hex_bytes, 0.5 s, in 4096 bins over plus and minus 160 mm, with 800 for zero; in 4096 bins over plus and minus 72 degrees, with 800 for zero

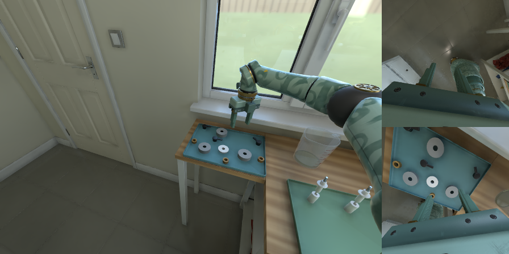R 210 392 546, 0 100 0, 95 0 31, 62. L -495 325 34, -1 100 0, 91 1 40, 46. Base. Head -24 37. Camera 551, 0 60 80, 100 0 0

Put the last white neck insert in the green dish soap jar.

85957EBE98008008006FE800800800800800800953800800800800800
